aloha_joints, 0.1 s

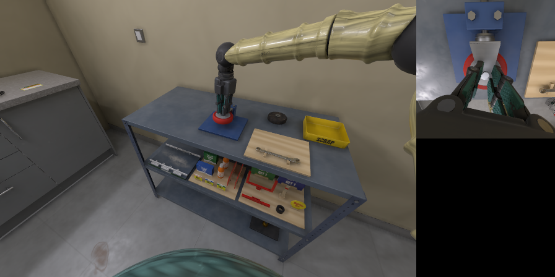R joints 125 6 61 81 130 76 86, 765 145 112, 0 0 -100, -44 -90 0, 20. Torso joints 468. Camera 131 25 467, 73 23 -64, 30 -96 0
[2.183, 0.112, 1.061, 1.414, 2.261, 1.323, 1.504, 0.18, 0.468]

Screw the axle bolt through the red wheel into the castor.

[2.128, 0.142, 1.143, 1.416, 2.185, 1.369, 1.062, 0.18, 0.468]
